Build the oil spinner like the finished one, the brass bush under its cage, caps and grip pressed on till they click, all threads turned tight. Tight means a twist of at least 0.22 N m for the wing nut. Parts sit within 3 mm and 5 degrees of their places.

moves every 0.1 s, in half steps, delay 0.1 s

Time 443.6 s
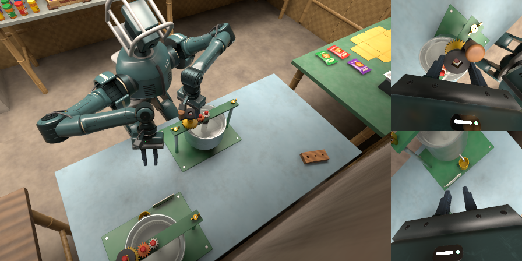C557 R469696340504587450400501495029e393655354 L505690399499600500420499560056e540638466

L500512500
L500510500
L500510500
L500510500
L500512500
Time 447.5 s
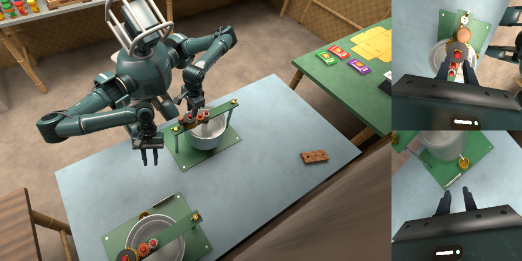C557 R469696340504587450400501495029e393655354 L507688400499600500448500586030e543641466

L500514500
L501526502502500499500
L501528502
L500522500
L500516500
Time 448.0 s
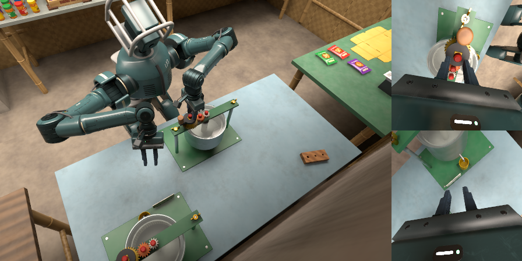C557 R469696340504587450400501495029e393655354 L507693400500600501448499585030e543642466

L500512500
L500508500
L499504498
L499506498
hold
L497508497
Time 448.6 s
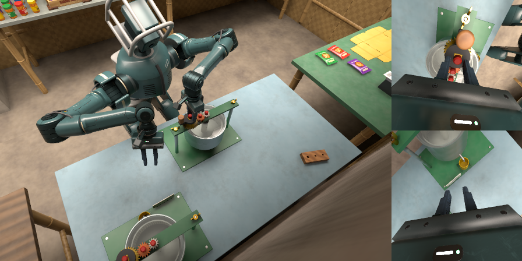C557 R469696341504587450400501495029e393655354 L507695400500600501448499585030e544643465

L496510498
hold
L496512498
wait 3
L497510497
L497508497
hold
L496506498
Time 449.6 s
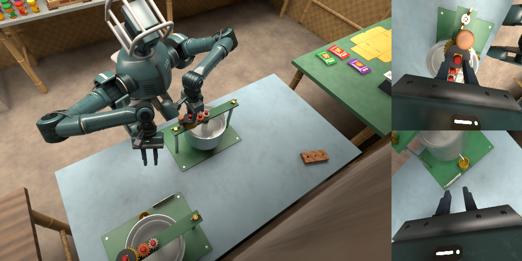C557 R469696341504587450400501495029e393655354 L507695400501600501448499585030e544643465

L496504498
L496502498
L499498498
L499492498
L499482498
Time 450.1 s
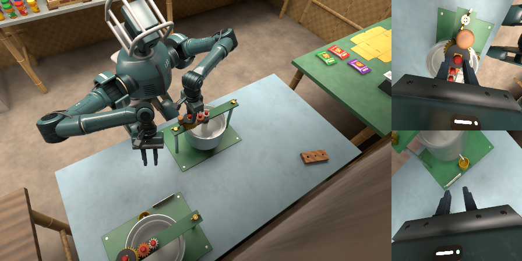C557 R469696340504587450400501495029e393655354 L507695400500600501448499585030e544643465

L500472500
L500468500
L500480500
hold
hold
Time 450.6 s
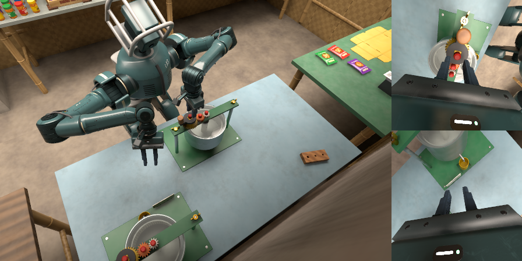C557 R469696340504587450400501495029e393655354 L506689400500600501448499585030e542641465

hold
hold
L501496502
L503494503498500501500
hold
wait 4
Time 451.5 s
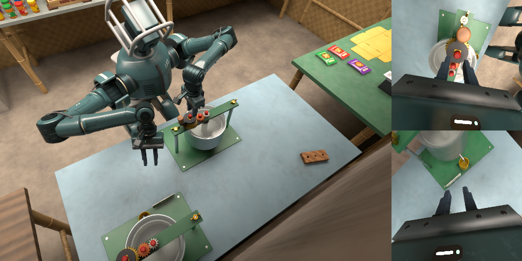C557 R469696340504587450400501495029e393655354 L507688400499600500448500585030e543641466

L502514499
L503528500502502499500
L503530500e503506500
L500524500
L500516500
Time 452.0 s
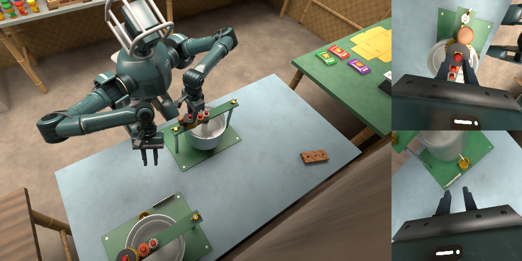C557 R469696340504587450400501495029e393655354 L507693400500600501449499586030e543642466

L500510500
L500506500
L499504498
L499506498
L497506497
L497508497
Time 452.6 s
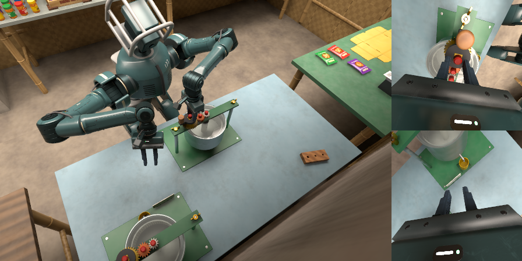C557 R469696341504587450400501495029e393655354 L507695400500600501449499586030e544643465

L497510497
hold
L496512498
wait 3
L497510497
L497508497
hold
L496506498
L496504498
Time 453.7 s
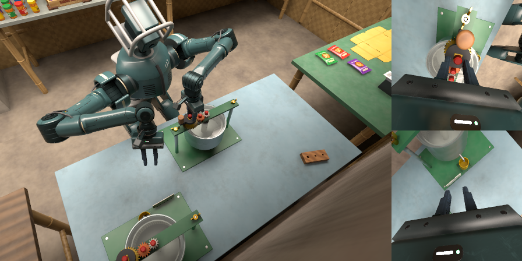C557 R469696341504587450400501495029e393655354 L507695400500600501449499586030e543643465

L497502497
L499498498
L499492498
L500482500
L498472501
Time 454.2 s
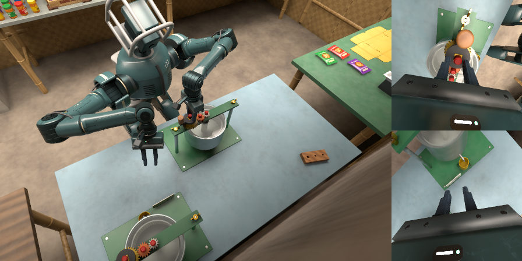C557 R469696340504587450400501495029e393655354 L507694399500600501449499586030e543643465

L500468500
L500480500
hold
L500500500
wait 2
L508492514
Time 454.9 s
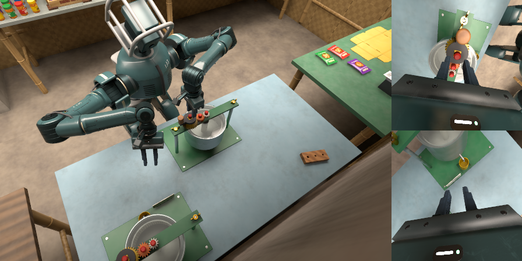C557 R469696340504587450400501495029e393655354 L506689400500600501449499586030e542641465

L521484532
L532472556
L542464574e533486576
L549458584e532488587
L553456588e530496591
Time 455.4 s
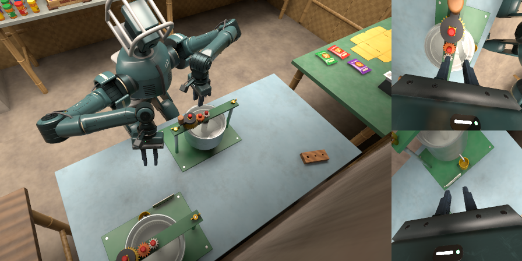C557 R469696340504587450400501495029e393655354 L515682413500600500449500586030e548639477

L550456585
L543460576
L531472555
L520484535
L511492517
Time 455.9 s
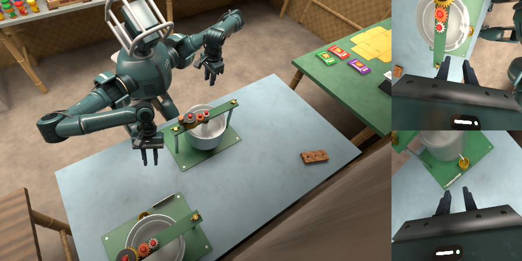C557 R469696341504587450400501495029e393655354 L526672433500600500449500586030e554640498

hold
hold
hold
R500502503508500501500 L489502483500500500505
R499502506517500502500 L478502464500500500517
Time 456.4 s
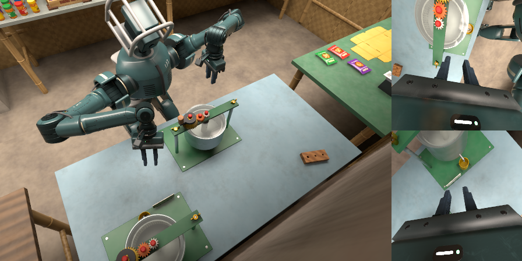C557 R469696341504587451400501495029e393655354 L527671434500600501449499586030e555640500

R498502507524500501500 L464504439e478482444
R499504508530500502500 L452508421500500500521e467480424
R499504508525500503500 L445508409e460484412
R499502506517500502500 L444510404498500501515e453490407
R500500503 L446512410
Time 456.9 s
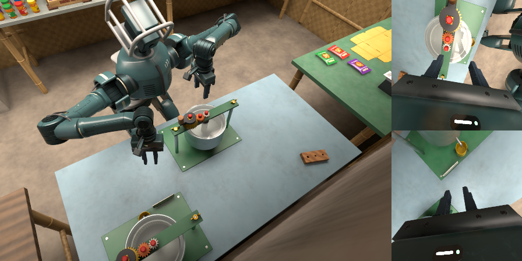C557 R469697343502596472400501495029e393656353 L515673414500600501449499586065e547636482

R501500502502500499500 L453518422500500500505
R501500502 L469532448
L483544473
L494538489
L497526497
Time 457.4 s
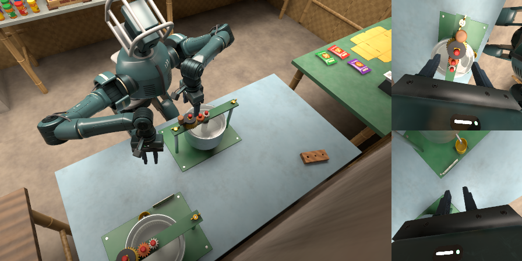C557 R469697343502596474400501495029e393656353 L505681399500600501449499586075e539638465

hold
L501504502
hold
hold
hold
L501506502497498500500
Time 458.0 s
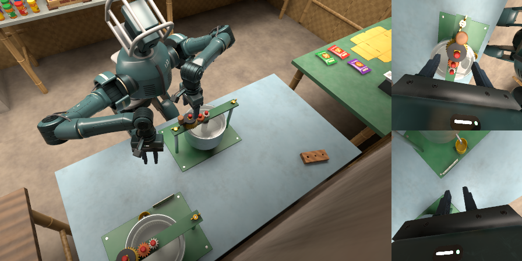C557 R469697343502596474400501495029e393656353 L505683399499600501449499586075e540639465

L501516502497498500497
L501526502
L500534500
L500536500
L500534500500498500495e504506499
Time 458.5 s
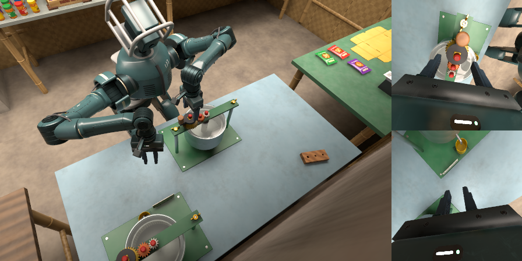C557 R469697343503596474400501495029e393656353 L505689399500600500448500586072e542641465

L500536500
L500532500
L500524500
L500510500
L500504500
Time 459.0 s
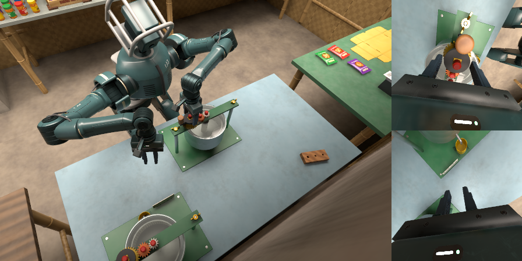C557 R469697343502596474400501495029e393656353 L505698399500600500447500585067e543643464

hold
L500500500
L500498500500500500460
L500498500500500500460
L500500500500500500460
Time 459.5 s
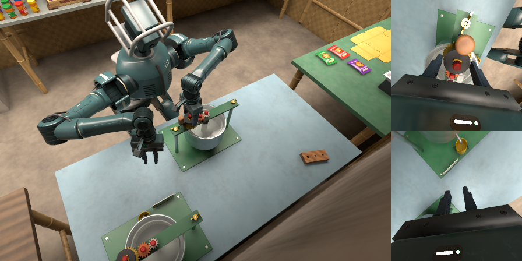C557 R469697343502596473400501495029e393656353 L506698399500600500447500585061e543643464

L500500500500500500490
L500500500500500500490
L500500500500500500490
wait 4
L500500500498500501500
L500500500497500505500
L500500500495500507500
